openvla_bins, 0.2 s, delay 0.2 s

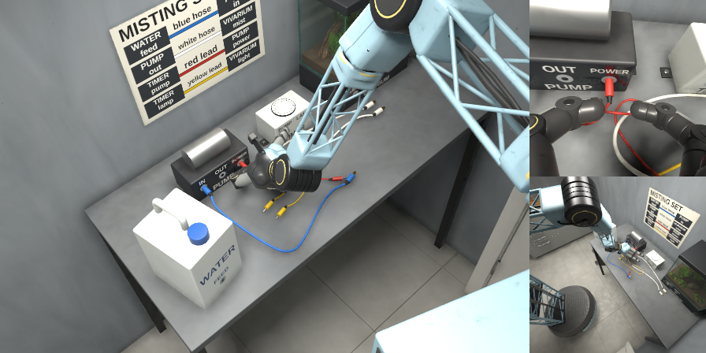R -32 -30 1369, -37 -8 93, 79 -55 27, 27, tips 0 -26 158, 30 124 157, 0 24 160, -30 123 158. Camera 1106, -8 -63 -78

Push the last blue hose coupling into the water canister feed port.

153 127 119 132 156 160 45 128 128 128 128 128 128 128 128 128 128 129 127
